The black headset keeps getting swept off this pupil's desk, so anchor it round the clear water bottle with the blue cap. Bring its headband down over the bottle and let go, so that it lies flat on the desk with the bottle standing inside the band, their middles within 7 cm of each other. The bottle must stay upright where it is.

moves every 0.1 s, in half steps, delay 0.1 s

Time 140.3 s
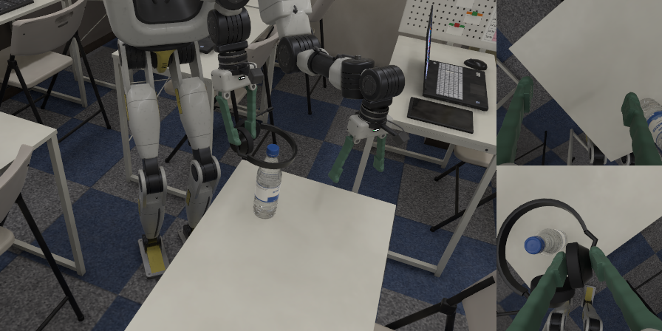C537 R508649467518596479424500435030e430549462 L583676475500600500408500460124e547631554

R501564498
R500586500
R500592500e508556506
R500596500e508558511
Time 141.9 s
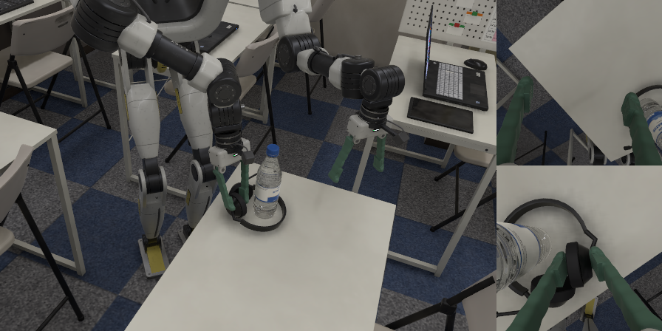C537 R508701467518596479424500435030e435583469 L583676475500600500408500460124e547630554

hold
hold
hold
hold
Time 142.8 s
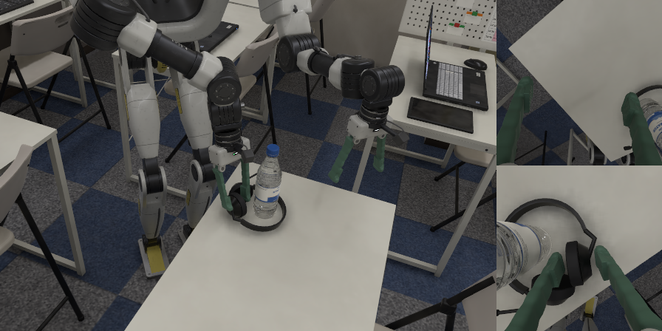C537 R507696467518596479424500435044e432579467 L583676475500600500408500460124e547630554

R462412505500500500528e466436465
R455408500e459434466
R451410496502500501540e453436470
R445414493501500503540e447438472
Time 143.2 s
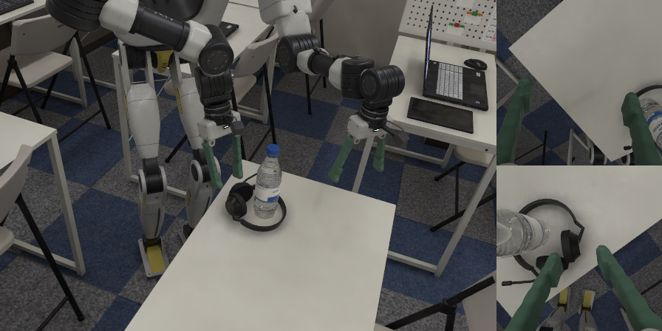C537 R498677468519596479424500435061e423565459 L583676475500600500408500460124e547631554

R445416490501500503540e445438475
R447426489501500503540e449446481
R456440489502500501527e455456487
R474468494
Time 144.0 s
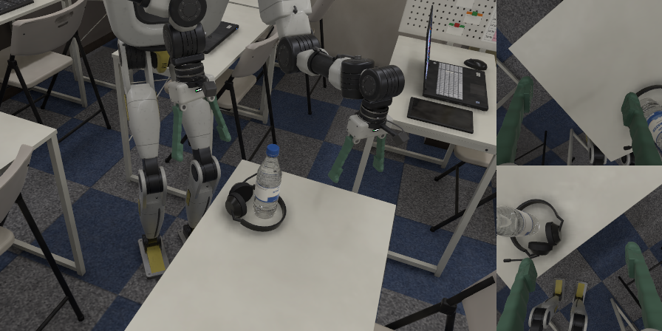C537 R485658466518596479424500435124e411553455 L583676475500600500408500460124e547631554

hold
hold
hold
hold
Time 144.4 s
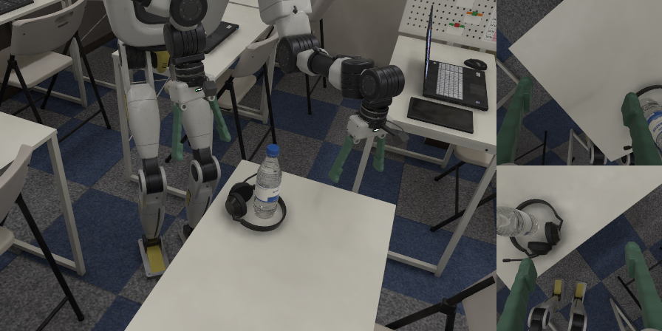C537 R485658466518596479424500435124e411553455 L583676475500600500408500460124e547631554

hold
hold
hold
hold
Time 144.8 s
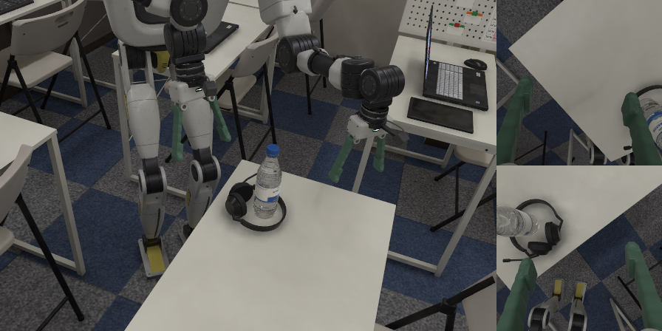C537 R485658466518596479424500435124e411553455 L583676475500600500408500460124e547631554

hold
hold
hold
hold
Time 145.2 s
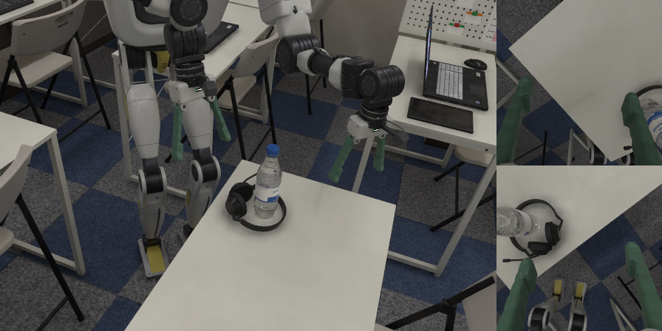C537 R485658466518596479424500435124e411553455 L583676475500600500408500460124e547631554

done
